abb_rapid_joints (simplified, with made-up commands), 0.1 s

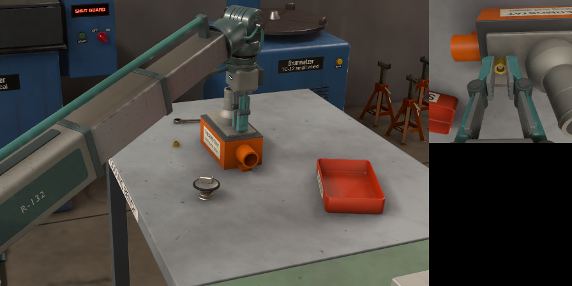R joints -33 105 172 172 0 -105 32, 702 423 101, 0 0 -100, -2 100 0, 13. Torso joints 617. Base. Camera 197 -816 635, 31 86 -40, 94 -33 2
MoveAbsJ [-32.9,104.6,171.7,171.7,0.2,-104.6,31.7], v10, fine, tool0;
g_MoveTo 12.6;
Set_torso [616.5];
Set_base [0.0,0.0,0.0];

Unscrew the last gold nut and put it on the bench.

MoveAbsJ [-32.9,104.6,171.9,171.8,0.2,-104.7,-0.9], v10, fine, tool0;
g_MoveTo 0.0;
Set_base [0.0,-0.2,0.0];
